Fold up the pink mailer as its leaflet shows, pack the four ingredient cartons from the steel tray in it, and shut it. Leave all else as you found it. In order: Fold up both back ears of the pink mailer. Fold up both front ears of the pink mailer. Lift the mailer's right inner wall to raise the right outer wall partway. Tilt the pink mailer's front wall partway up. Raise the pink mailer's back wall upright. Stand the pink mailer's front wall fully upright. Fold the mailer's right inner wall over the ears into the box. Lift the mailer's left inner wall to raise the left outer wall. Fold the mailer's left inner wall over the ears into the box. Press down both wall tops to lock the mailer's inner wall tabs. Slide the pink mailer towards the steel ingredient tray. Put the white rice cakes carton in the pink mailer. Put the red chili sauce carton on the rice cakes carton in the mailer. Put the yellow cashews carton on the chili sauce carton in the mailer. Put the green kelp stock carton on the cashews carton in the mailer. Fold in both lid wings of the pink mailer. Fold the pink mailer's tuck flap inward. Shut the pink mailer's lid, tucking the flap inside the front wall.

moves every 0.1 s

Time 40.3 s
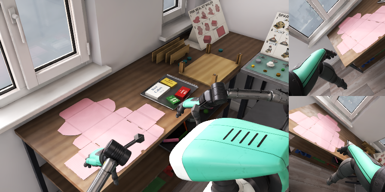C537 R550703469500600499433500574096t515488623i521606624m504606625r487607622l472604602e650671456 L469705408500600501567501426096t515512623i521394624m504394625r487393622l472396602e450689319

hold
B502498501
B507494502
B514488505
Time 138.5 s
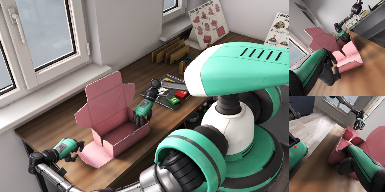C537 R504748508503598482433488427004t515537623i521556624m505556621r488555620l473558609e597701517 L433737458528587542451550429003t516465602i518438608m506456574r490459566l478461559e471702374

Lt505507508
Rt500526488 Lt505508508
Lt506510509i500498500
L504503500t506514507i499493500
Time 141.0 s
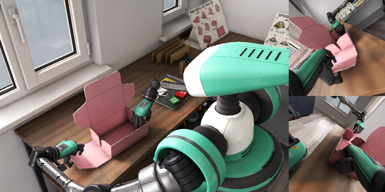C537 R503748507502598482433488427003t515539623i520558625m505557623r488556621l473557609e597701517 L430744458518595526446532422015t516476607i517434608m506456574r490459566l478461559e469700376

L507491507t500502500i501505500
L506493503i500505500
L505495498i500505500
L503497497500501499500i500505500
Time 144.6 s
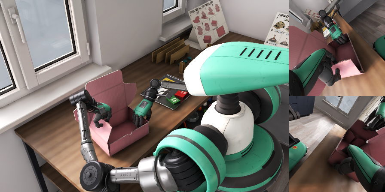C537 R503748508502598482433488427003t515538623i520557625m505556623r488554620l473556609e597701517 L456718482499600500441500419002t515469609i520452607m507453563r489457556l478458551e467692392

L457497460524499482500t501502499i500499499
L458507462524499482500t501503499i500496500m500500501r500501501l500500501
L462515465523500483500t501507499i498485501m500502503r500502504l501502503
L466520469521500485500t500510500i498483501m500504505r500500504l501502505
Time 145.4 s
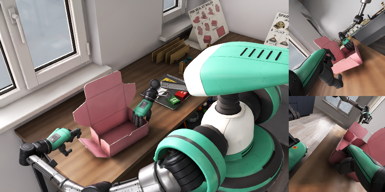C537 R503748507502598482433488427003t515538623i520557625m505556623r488554620l473556609e597701517 L430722456535581547450559436033t515488611i516423607m506456573r490458563l479462557e468698376

L482518471507501494500t501497496r500500502l500500502
L487514480505500496500t501497497m500500501
L491510486503500497500t501498498r500501501
L493510487503500497500r500501501l500499501
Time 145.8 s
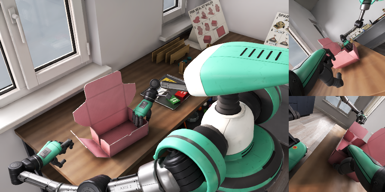C537 R503748507502598482433488427003t515538623i520557625m505556623r488554620l473556609e597701517 L425727448541574553454567441029t516484607i516423607m506456574r490459565l479462559e466694380

L493510488503501497500
L494508489503501498500r500501501
L497502493
hold
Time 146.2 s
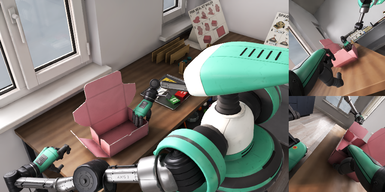C537 R503748507502598482433488427003t515538623i520557625m505556623r488554620l473556609e597701517 L423730444543571555456570444029t516484607i516423607m506456574r490460566l478461559e463686388

hold
hold
hold
Lt501502504i500496506m500500505r500500502
Lt502509513i500487515m499495524r500501515l501503506
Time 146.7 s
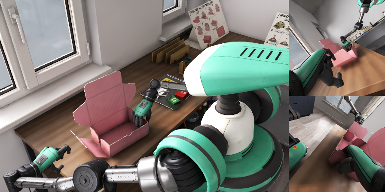C537 R503748507502598482433488427003t515538623i520557625m505556623r488554620l473556609e597701517 L423730444543572555455570444032t517485610i516420612m506457578r490460568l478461560e463685388

Lt499519516i502478515m498470544r499490540l501499528
Lt498523511i504481509m498447542r495451552l497473546
Lt500518503i505490503m498451523r498435536l492443537
Lt499509499i503497500m501473505r499449511l493443513
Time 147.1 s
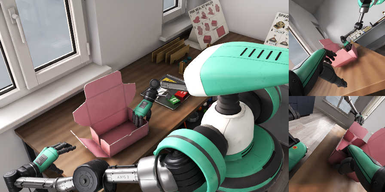C537 R503748507502598482433488427003t515538623i520557625m505556623r488554620l473556609e597701517 L423730444543572555455570444094t517510624i520396625m503405626r487407624l473421610e463685388

Li501497499m500485500r501478499l496462494
Lr501492499l500485494
Ll500494497
Ll500498499
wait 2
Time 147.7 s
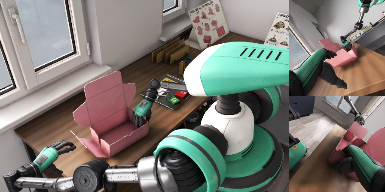C537 R503748507502598482433488427003t515538623i520557625m505556623r488554620l473556609e597701517 L423730444543572555456570444096t515512623i521396625m504394626r488393622l472396602e463685388

hold
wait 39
L510508506499503501500t500498501i500501501m500502500r500503500l500502501e505518489
L521513513497507502500t500496502i500503501l500501501e510530481
L529503519498508501500t500494502i500501501m501500500r500504500l500502502e512531479
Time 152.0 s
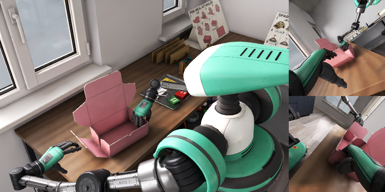C537 R503748507502598482433488427003t515538623i520557625m505556623r488554620l473556609e597701517 L428733447545574550451567445096t515509624i521397625m504396626r488396622l472397603e465692384

L528486524501506499500t500489502i500503501m500501500r500505500l501504502e511523484
L529481528504505497500t500497500i500504500m500504499r500503500l501501501e510518492
L531485530505504496500t500498500i500502500m500504500r500504500e508516500
L531489530504504496500t500501499m500505500r500504500l500501501
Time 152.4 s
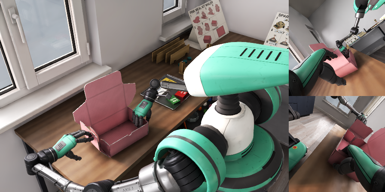C537 R503748507502598482433488427003t515538623i520557625m505556623r488554620l473556609e597701517 L441726458551570550450571451086t515503625i520404627m504399625r488401622l473400604e469700380

L530493529503503497500t500497499i501499498m500505500l500504502
L530498528502502498500i501502498m500505500r499504500l500504502
L529501527501502499500t500497500i500498499m500501500r499502500
L527505524498502502500t500484501i500503501m500506500r500504500l500504502
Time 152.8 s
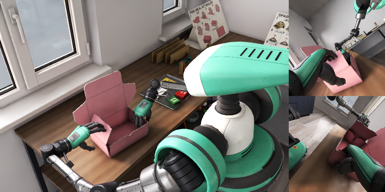C537 R503748507502598482433488427003t515538623i520557625m505556623r488554620l473556609e597701517 L454726470554568549449573454080t515499624i521404626m504404625r487405622l472404606e473705382

L523507520496501505500t501476500i500508502m500509500r500504500l500504502
L517509515493500508500t501470497i500514501m500510500
L512510511491501510500t501476495i500515499m500511499r500505500l500504501
Rm499494497r500495498 L508511508489502512500t499517500i500501498m500501500l500503501
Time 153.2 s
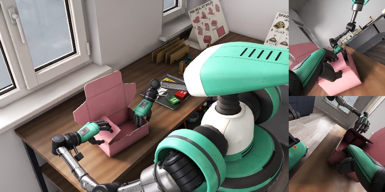C537 R503748507502598482433488427003t515538623i520557625m505556623r488554620l473556609e597701517 L459729475546579541441561448041t516473623i521417627m504417625r487411622l472410609e475706383

L509512508489503513500t499522501i500499497m500499500r500505500l500504501
L508513507487502513500t499524501i500498498e494493501
Ri501485494m501497499 L505510504486502513500t500504500i500502500m500502501r500504500l500504500e492490500
L502509501486501512500t500496500m500503501
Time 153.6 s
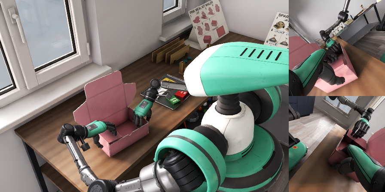C537 R503748507502598482433488427003t515538623i521557625m503556623r487554620l473556609e597701517 L462734476533591526430541441066t515496624i521415625m504415625r487415622l472413609e472703383

L501509500487501512500t500497500i500504501m500500501
Rt498526488i498487495m500495498 L501508499489501510500t500495500i500504500m500499500r500503500l500503500
L500508499490501508500t500495500i500501500r500505500l500505500
L500508499492500506500t500495500i500499500r500505500
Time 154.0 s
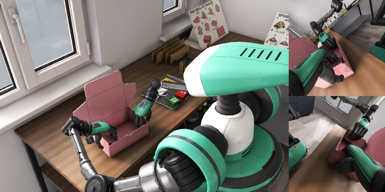C537 R503748507502598482433488427003t515538623i521558625m503556623r487554620l473556609e597701517 L462738476518598508425519437056t515488624i521419625m504415625r488420622l472419609e470701385

Ri499486494 L499509499493500505500t500495500m500499500r500505500l500505500
L499509498494501504500t500496500r500499500
L499508498494501502500t500496500l500504500
L499507498495500501500t500496500r500498500
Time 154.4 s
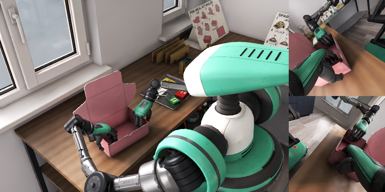C537 R503748507502598482433488427003t515538623i521557625m503556623r487554620l473556609e597701517 L461742475513599500424510436052t515483624i521418625m504414625r487420622l472424609e470700387

L499507498496500500500t500494500l500504500
L498509497494500502500t500494500l500501500
L498510497491500504500t500495499i500505500m500503500r500501500l500495500
L498508498492500505500t500496499i500506500m500504500l500496500
